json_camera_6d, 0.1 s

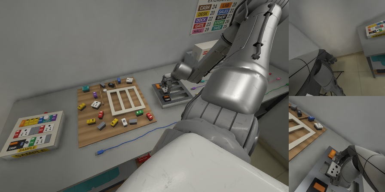R 150 -48 845, 1 73 68, -28 -65 70, 40, tips 14 21 134, 26 77 135, 7 77 135, -11 47 60. L -623 454 23, 0 70 72, 79 44 -42, 104, tips 9 10 133, 25 -112 135, 6 -113 135, -11 -113 131. Base. Head -52 46. Camera 643, 0 -70 -72
{"right": {"position": [0.150, -0.048, 0.845], "rotation": [-0.960, 0.201, -0.197, -0.281, -0.654, 0.702], "gripper": 0.040, "thumb": [0.014, 0.021, 0.134], "index": [0.026, 0.077, 0.135], "middle": [0.007, 0.077, 0.135], "ring": [-0.011, 0.047, 0.060]}, "left": {"position": [-0.623, 0.454, 0.023], "rotation": [0.609, -0.570, 0.552, 0.793, 0.437, -0.424], "gripper": 0.104, "thumb": [0.009, 0.010, 0.133], "index": [0.025, -0.112, 0.135], "middle": [0.006, -0.113, 0.135], "ring": [-0.011, -0.113, 0.131]}, "base": [0.000, 0.000, 0.000], "head": [-0.916, 0.801]}

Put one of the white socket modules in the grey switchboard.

{"right": {"position": [0.151, -0.041, 0.850], "rotation": [-0.960, 0.200, -0.198, -0.281, -0.693, 0.664], "gripper": 0.025, "thumb": [0.015, 0.040, 0.130], "index": [0.025, 0.069, 0.134], "middle": [0.007, 0.068, 0.133], "ring": [-0.011, 0.047, 0.060]}, "left": {"position": [-0.623, 0.454, 0.022], "rotation": [0.609, -0.570, 0.552, 0.793, 0.437, -0.424], "gripper": 0.104, "thumb": [0.009, 0.010, 0.133], "index": [0.025, -0.112, 0.135], "middle": [0.006, -0.113, 0.135], "ring": [-0.011, -0.113, 0.131]}, "base": [0.000, 0.000, 0.000], "head": [-0.914, 0.801]}
